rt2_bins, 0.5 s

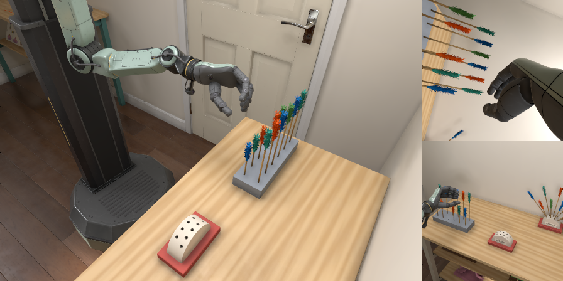R 639 115 1031, 82 -50 -27, 56 78 28, 23, tips 19 35 149, 27 77 150, 5 77 150, -16 78 145. Base. Camera 1019 -400 1492, -50 54 -68, 73 68 1

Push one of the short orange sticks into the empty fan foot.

0 103 174 76 93 118 189 204 128 128 128 128 128 128 128 128 128 128 128 128 128 128 128
